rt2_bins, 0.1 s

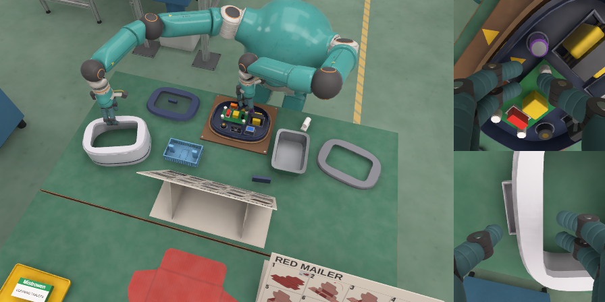R 619 -479 115, -1 0 -100, 87 49 -1, 51, tips 0 -35 146, 12 34 147, -12 34 147. L 321 -54 63, 0 0 -100, 66 75 0, 14, tips 0 16 145, 12 -15 147, -12 -15 147. Base. Camera 1123 233 1100, -47 -22 -86, -42 91 0

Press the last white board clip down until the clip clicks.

0 128 128 128 128 128 128 151 128 128 128 128 128 128 128 128 128 128 128 127 128 128 128 227 128 128 128 128 128 128 128 128 128 128 128 128
